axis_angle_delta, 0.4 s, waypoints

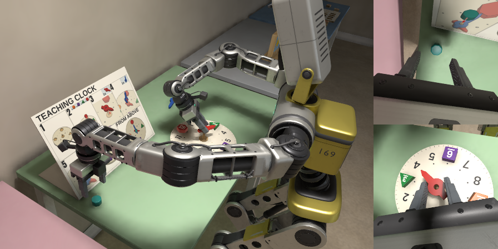R 350 -81 80, -61 -20 -77, -31 95 0, 35. L 565 364 83, 0 0 -100, -20 -98 0, 62. Base. Camera 117 924 845, 24 -77 -60, -93 -35 8

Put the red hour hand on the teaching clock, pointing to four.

right position: 0.0 0.1 -0.3; rotation: 0.08 -0.18 0.98 0.2; gripper: 2.9
left position: 0.0 0.0 0.0
